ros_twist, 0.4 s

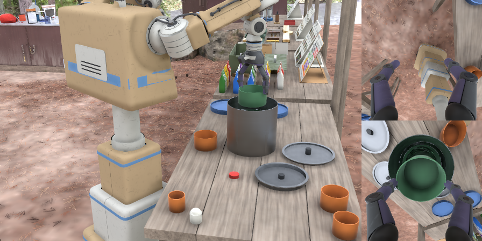R 428 -250 251, 0 0 -100, 2 100 0, 102, tips 0 -61 146, 0 58 147. L 390 280 253, 0 0 -100, 35 -94 0, 99, tips 0 58 146, 0 -57 147. Base. Camera -807 -1217 722, 62 70 -36, 74 -67 -3

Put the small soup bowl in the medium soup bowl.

right_twist: {linear: {x: 0.002, y: 0.001, z: -0.193}, angular: {x: 0.00, y: 0.00, z: 0.00}}
right_gripper: {position: 0.086}
right_thumb: {thumb_x: 0.000, thumb_y: 0.000, thumb_z: 0.000}
right_index: {index_x: 0.000, index_y: 0.000, index_z: 0.000}
left_twist: {linear: {x: 0.001, y: 0.000, z: 0.000}, angular: {x: 0.00, y: 0.00, z: 0.00}}
left_gripper: {position: 0.099}
left_thumb: {thumb_x: 0.000, thumb_y: 0.000, thumb_z: 0.000}
left_index: {index_x: 0.000, index_y: 0.000, index_z: 0.000}
cmd_vel: {linear: {x: 0.000, y: 0.000}, angular: {z: 0.000}}
